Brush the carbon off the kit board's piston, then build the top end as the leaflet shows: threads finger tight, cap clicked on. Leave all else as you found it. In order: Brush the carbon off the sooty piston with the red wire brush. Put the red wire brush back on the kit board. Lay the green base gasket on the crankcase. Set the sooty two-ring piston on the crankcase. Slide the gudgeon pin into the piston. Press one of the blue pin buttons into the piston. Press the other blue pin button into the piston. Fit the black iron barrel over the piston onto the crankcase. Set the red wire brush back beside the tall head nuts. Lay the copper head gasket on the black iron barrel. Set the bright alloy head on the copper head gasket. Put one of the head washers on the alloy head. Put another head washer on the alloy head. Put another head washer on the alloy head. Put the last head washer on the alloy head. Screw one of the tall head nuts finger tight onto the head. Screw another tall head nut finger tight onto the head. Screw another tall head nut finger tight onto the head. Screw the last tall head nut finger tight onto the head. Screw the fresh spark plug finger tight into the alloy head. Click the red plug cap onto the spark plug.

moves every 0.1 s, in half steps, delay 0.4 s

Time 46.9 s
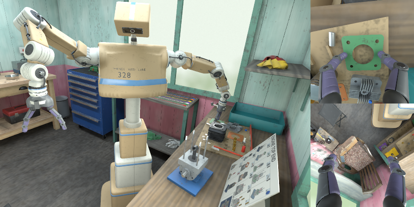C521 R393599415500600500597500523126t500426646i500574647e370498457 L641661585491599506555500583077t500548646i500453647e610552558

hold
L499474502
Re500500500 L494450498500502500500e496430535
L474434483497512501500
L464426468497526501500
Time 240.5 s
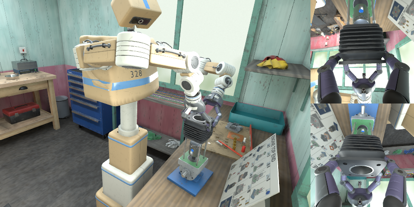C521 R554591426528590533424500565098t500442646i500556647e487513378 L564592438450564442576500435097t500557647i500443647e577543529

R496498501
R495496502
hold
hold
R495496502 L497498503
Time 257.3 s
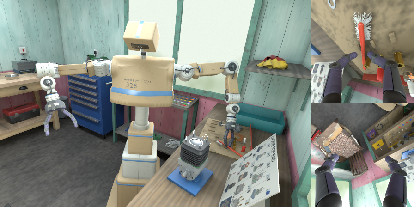C521 R391620450532589469592478533120t500432646i500568647e348562520 L631662496489590458579534552024t500521646i500480646e628546547

hold
Lt500497501i500505500
hold
Lt500496501
Lt500496500i500505500
Lt500496500i500505500
Lt500496500i500505500
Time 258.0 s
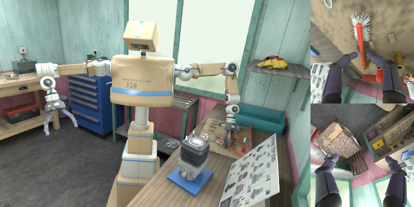C521 R391620450532589469592478533120t500432646i500568647e348563520 L631663496490590457579533552019t500517646i500482647e628547546

L497498501t500497499i500506498
Lt500489495i500518491
Lt500481490i500529484
Lt500479489i500531482
Lt500479489
L499490502
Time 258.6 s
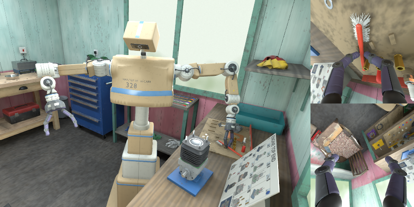C521 R391620450532589469592478533120t500432646i500568647e348562520 L631663496490590458579533552009t500512646i500486647e628548546

L499480502
L499470504t500483491i500528485
L501462503t500487493i500530482
L499462502t500494498i500523488
L500466500t500501501i500514493
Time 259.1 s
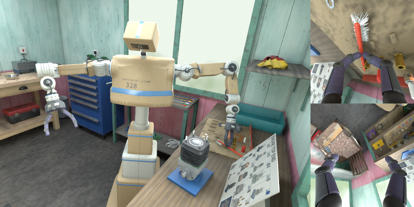C521 R391620450532589469592478533120t500432646i500568647e348562520 L631662496489590457579534552001t500508644i500490645e628547547

L499478502
L499490502t500499500
L499496502499500502500t500496498i500512493
L499498502
hold
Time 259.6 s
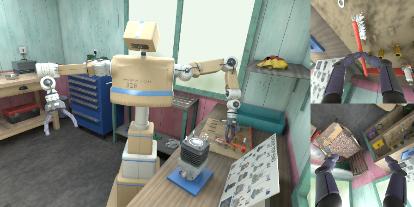C521 R391620450532589469592478533120t500432646i500568647e348562520 L631653496490590458579533552000t500506644i500490646e627540550

hold
hold
L495498496500492500500
L490500492500484500500
L487504489500478500500
L486506486500474500500
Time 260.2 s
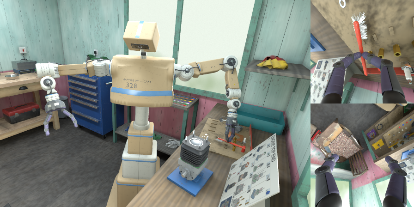C521 R391620450532589469592478533120t500432646i500568647e348562520 L631653496489590457578534552000t500508644i500491645e627540550

L484504484500472500500
L484504486501472498500
L484506486500472500500
L484506484500472500500
L484504484498472499500
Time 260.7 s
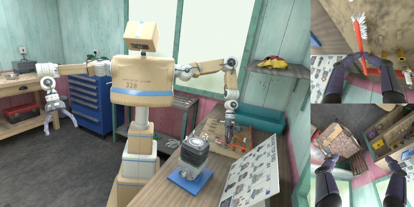C521 R391620450532589469592478533120t500432646i500568647e348562520 L629654494496590456569534563000t500508644i500491645e627541550

L483506483498474499500
L488514487500478500500
L490522492500484500500
L494524498500490500500
L499522502
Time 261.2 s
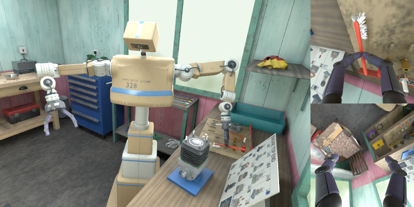C521 R391620450532589469592478533120t500432646i500568647e348562520 L625656489508590457550534580000t500508644i500491645e628545548

L499512502
Lt500495498i500514493
Lt500493497i500518491
Lt500491496i500521489
Lt500492497i500517492
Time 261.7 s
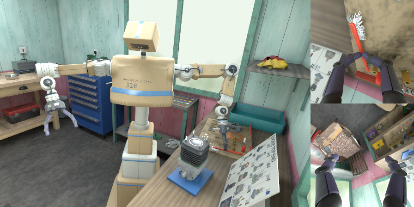C521 R391620450532589469592478533120t500432646i500568647e348562520 L623662486513590458539534585000t500507644i500491645e629551543

Lt500498499i500506498
Lt500502500i500499500
Lt500504501i500497500
Lt500506501i500495500
hold
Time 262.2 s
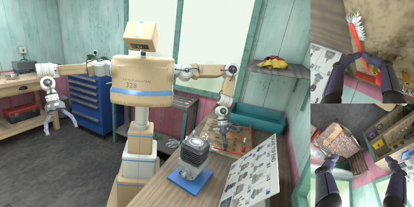C521 R391620450533589469592478533120t500432646i500568647e348563520 L623662486513590458539534585000t500507643i500490645e629552543

hold
Li500499500
L499496504
L499478502
L502458505t500507500i500494500
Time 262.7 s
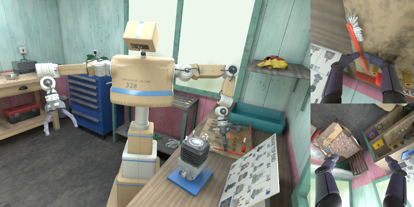C521 R391620450532589469592478533120t500432646i500568647e348563520 L623663486513590458539534585008t500511644i500486645e629552543

L514448522503502497500t500521502i500481501
L528448542508502496500t500530502i500469501
L543462560511504493500t500532501i500469501
L551478573513504492500t500522500e486460535
L556486581515504493500e485466531
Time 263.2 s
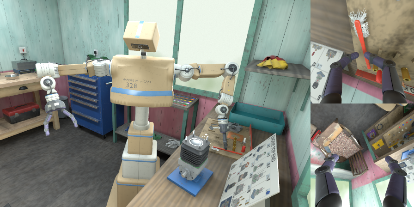C521 R391620450532589469592478533120t500432646i500568647e348562520 L623659487513590458539534585014t500514644i500484645e629549545

L557490584515504493500
L557498584515504493500
L557502584515504493500t500501500
L558504582515504493500
L555504579515504493500
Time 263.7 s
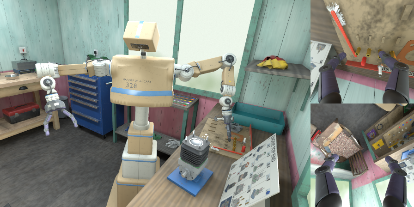C521 R391620450532589469592478533120t500432646i500568647e348563520 L635650503517593467544523587085t500551646i500450647e625536554

L549506572515504495500
L542510561513504494500
L528518542
L514524522503500497500
L504516508
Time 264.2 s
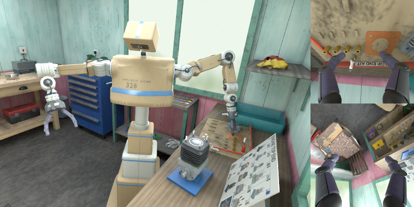C521 R391620450532589469592478533120t500432646i500568647e348563520 L651651526523595480548507587087t500553646i500448647e623532557

L501504503
hold
hold
L499480502499496502500
L499466502496490505500
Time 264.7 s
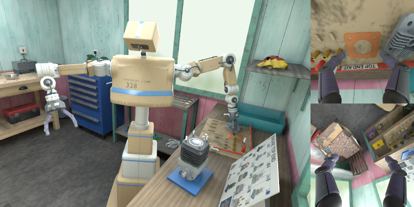C521 R391620450532589469592478533120t500432646i500568647e348563520 L657656535525596485550500587088t500553646i500448647e624535555

L501472503493480508500
L502484501492472512500
L504490501491468514500
L504494501490466516500
L502496501492466516500
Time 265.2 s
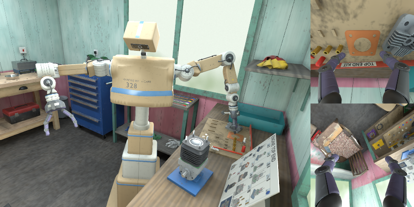C521 R391620450532589469592478533120t500432646i500568647e348563520 L658652535524596485545503589088t500553646i500448647e623533556

L502500501495466515500
L504502501495466515500
L504502501493466514500
L504502501493466514500
L504504501494466517500
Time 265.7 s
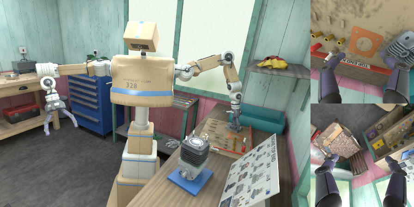C521 R391620450532589469592478533120t500432646i500568647e348563520 L658650535515597484515514598088t500553646i500448647e623532559

L504504501494466517500
L502504501495466515500
L502502501495466515500
L504502501497466516500
L504502501498466516500
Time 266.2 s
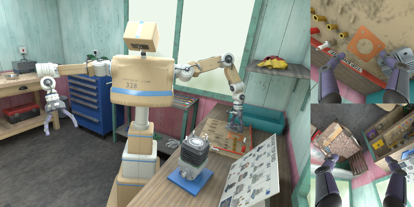C521 R391620450532589469592478533120t500432646i500568647e348563520 L659652535506598481480519596088t500553646i500448647e624536560

L502504501498468516500
L502504501500468517500
L504502501500466517500
L504502501500466517500
L504502501500466517500
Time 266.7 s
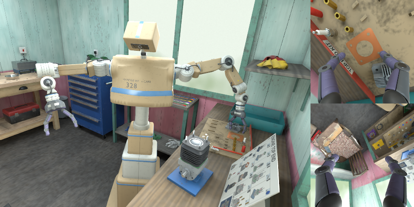C521 R391620450532589469592478533120t500432646i500568647e348563520 L660653534498598479448517583088t500553646i500448647e625540560

L502502501499468515500
L502502501500472513500
L501502503500478511500
L501500503500486506500
L499498502501494504500
